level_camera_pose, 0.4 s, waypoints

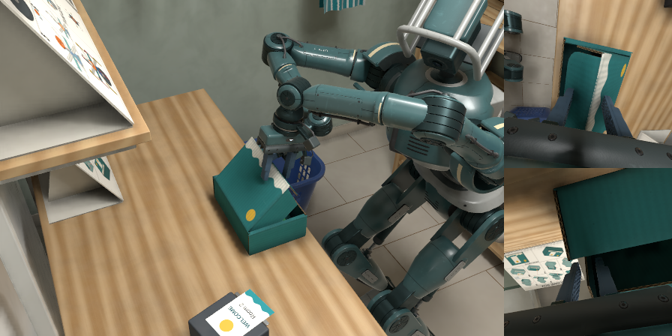R -14 886 1098, -87 31 -39, 41 0 -91, 24. L 43 824 974, -19 98 -11, -90 -21 -37, 45. Base. Camera 1840, -1 64 77, 100 2 0
R496722525413531461541500409024 L511706493481598489410479463045 B500500500

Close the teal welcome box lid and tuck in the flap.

R505719530425545451557506418024
